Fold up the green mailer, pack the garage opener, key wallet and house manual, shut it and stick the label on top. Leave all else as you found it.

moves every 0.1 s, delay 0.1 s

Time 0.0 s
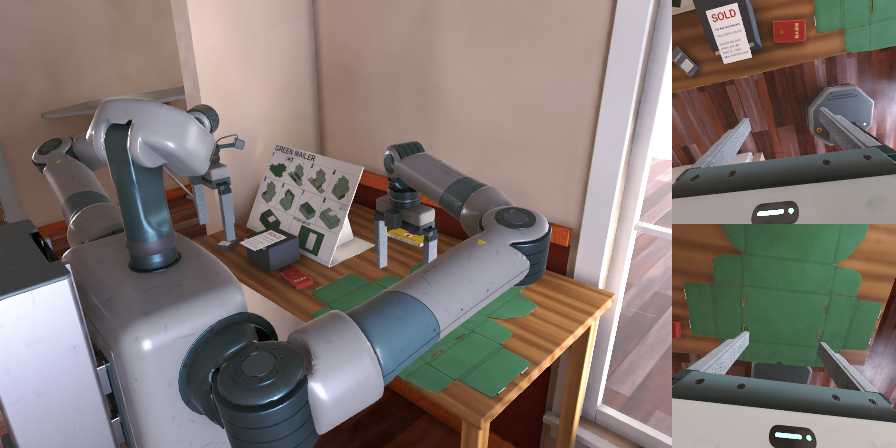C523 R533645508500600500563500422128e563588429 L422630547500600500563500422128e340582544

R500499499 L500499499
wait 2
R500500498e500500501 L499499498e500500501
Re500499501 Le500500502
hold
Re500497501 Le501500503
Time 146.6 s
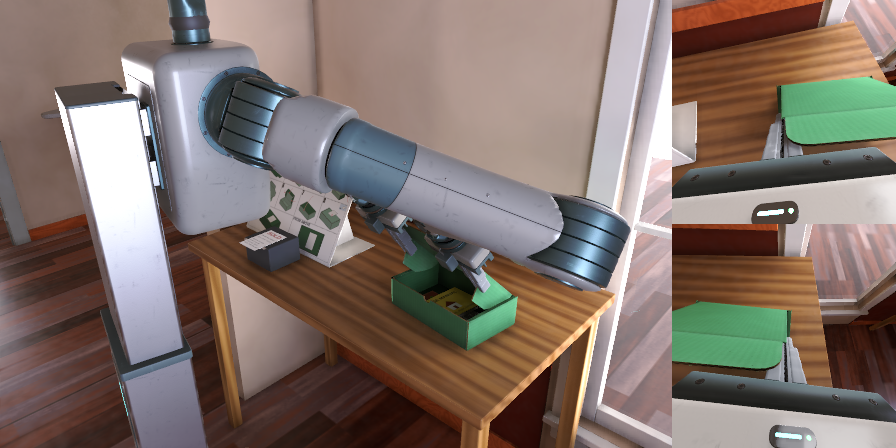C523 R573648495551577538555504417002e567573393 L540648539552578535560496420002e491581598

R491521494512500484500 L491521496513499483500e504529473
R492522494512500484500 L492522497513499483500e504528472
R493521495511500485500 L494520498512500484500
R495515497507500490500 L495514499508500489500
R497506498502500497500 L497506500503499496500
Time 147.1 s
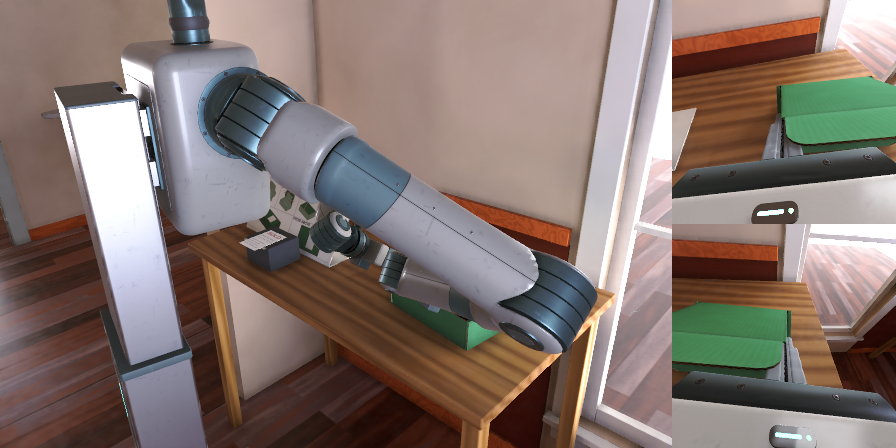C523 R570657493568554550556505417002e557589388 L538657538569555547559495419002e492593586

R499496500496500505500 L499495502497499504500
R501488501491500511500 L501488503492499510500
R502484502489500514500e520469509 L502484504490499513500e499477523
R503483503489500515500 L503483505489499514500e499475523
R504483503489500515500 L504483505489500514500
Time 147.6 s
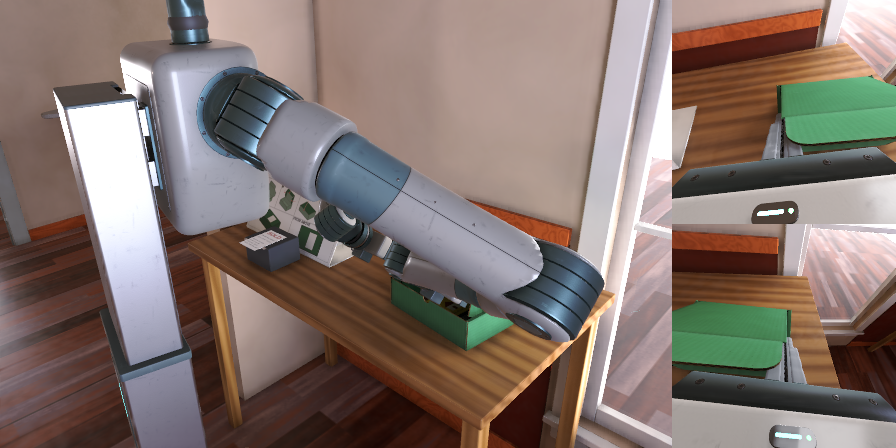C523 R571652494559568543556504417002e563580391 L539652538560569541560496420002e492587593

R505483504489500515500 L505483506489500514500
R506483505489500514500 L506483507489499514500
R506484505490500513500 L506484507490499513500
R504489504494500509500 L504489505493499509500
L502494503
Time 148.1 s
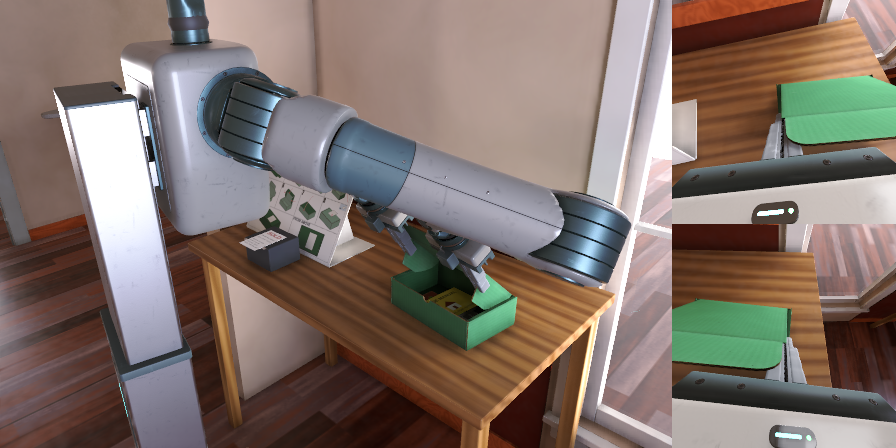C523 R574645496542585531555503417002e570567396 L541645540543585529561496421002e490577602

R499498500500501501500
R499499500
hold
R499499500500500500540 L498499501500499500516
R499499500500500500540
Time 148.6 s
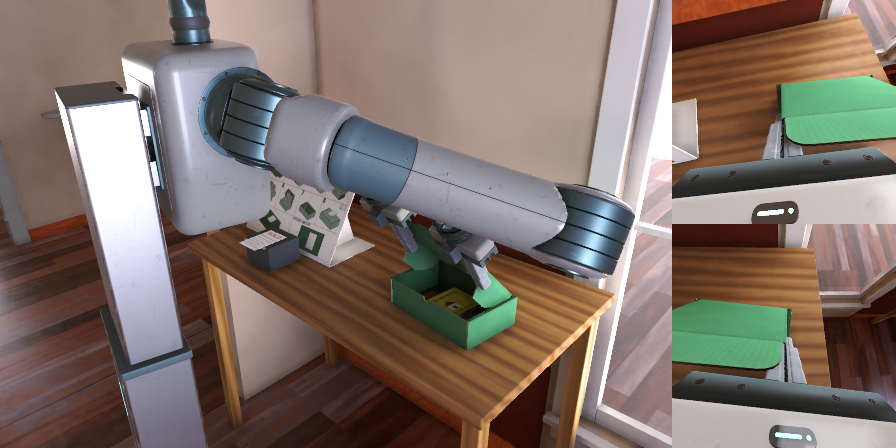C523 R574645496541586530555503416010e570567396 L542645541542586529561496421013e490577602

R499499501501500500540
R499499501501500500540 L499499500
R498499501500500500540
R498499500500500500540
hold
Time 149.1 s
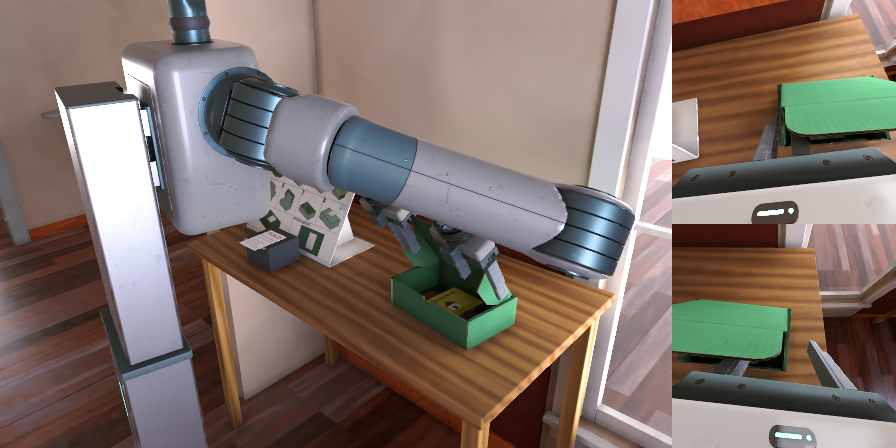C523 R574645496541586531555504416119e570567396 L542645541542586529562496421018e490577602

hold
R498497500 L498498500
R495490497 L495491497e504493499
R492482495 L491482494
R489476493e502486496 L489476492
R490476489 L486475495
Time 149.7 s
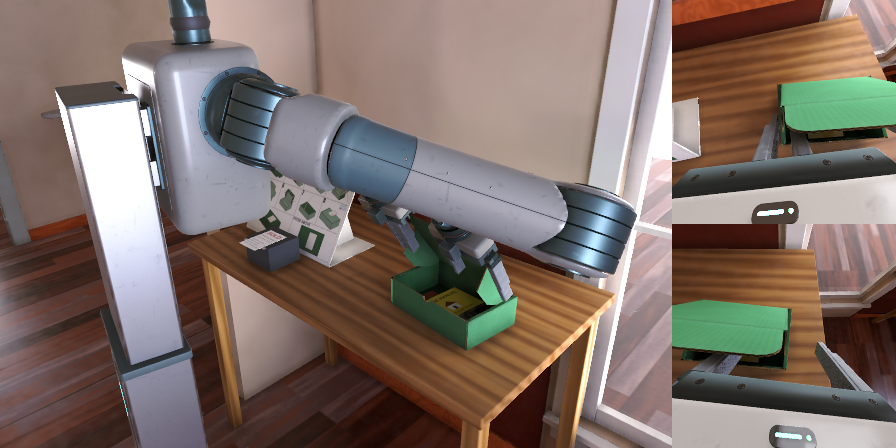C523 R572641495541586531555504416119e570565395 L540641539542586529561496421018e492575602

R505482476 L478479510501500500500
R522490462 L469481524502501499500e484486523
R535495453500500501500 L469471520504501497500e497466518
R539497457501499504500 L475457503507502494500e522444497
R537501477503498509500 L485448486509502493500e543428473
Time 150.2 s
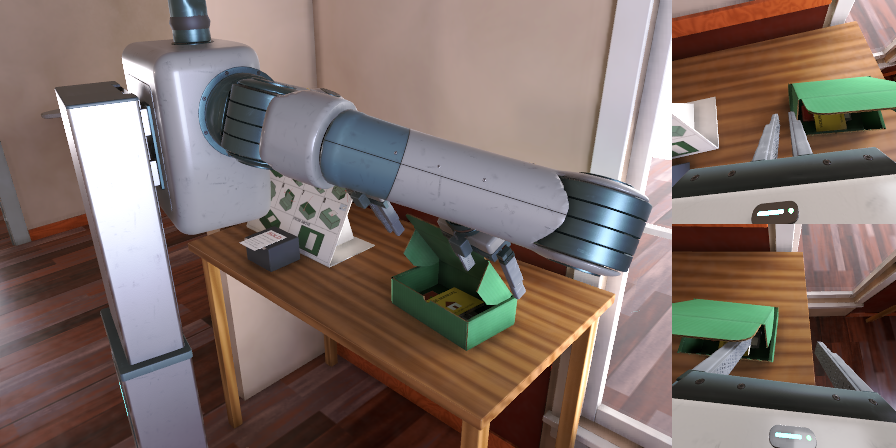C523 R579635481540586531555504417119e563556376 L530630545545584531560497420018e492563607

R533503500505496515500 L493450475510502492500e551425454
R527504520506495518500 L507464466509501493500e552430438
R521504533506494518500 L520481458507500494500e548438426
R511505543505491517500 L528493453505500495500e540448420
R502506550504489516500 L531498451505500495500e531469425
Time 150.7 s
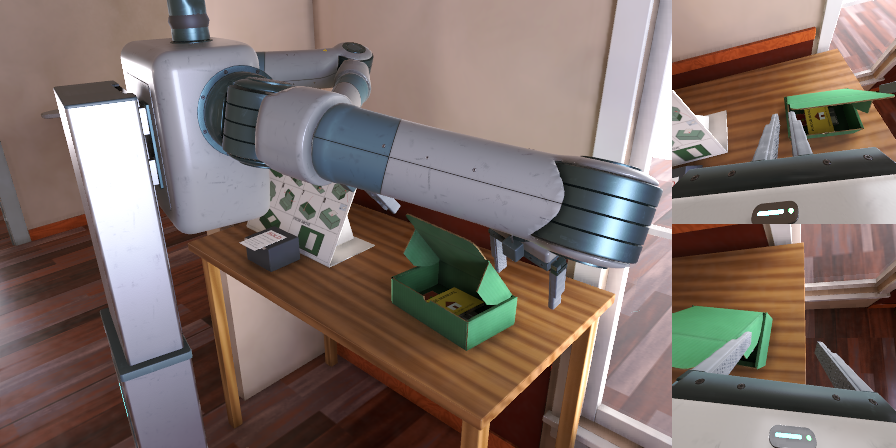C523 R592638484517590540557524422119e565552379 L532614531555574539558500419018e513534579

R492506557504486514500 L532499450504500494500e523489433
R483509561503485513500 L529501453503500494500e517502446
R479510564503483512500 L520500468
R478510564502483511500 L509499485501501498500
R477510563502483510500
